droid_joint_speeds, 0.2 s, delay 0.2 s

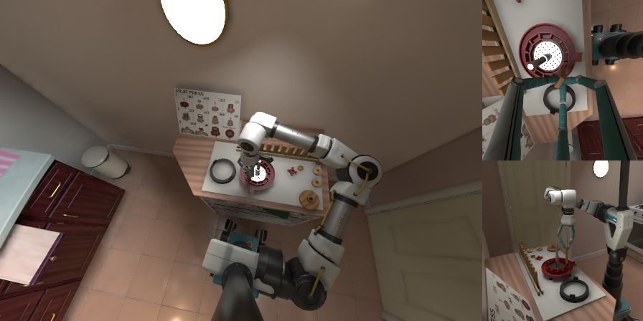R joints 116 18 -90 100 -71 94 115, 415 62 205, 3 -1 -100, -85 53 -3, 6, tips 0 -15 199, 5 4 197, -5 4 197. Torso joints 300. Base. Camera 103 13 945, 43 13 -90, 28 -96 0

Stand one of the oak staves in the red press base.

[0.00, 0.00, 0.00, 0.00, 0.00, 0.00, 0.00, 0.99, 0.000, 0.000, 0.000, 0.000, 0.000, 0.000, 0.000, 0.000, 0.000, 0.000, 0.000, 0.000, 0.00]
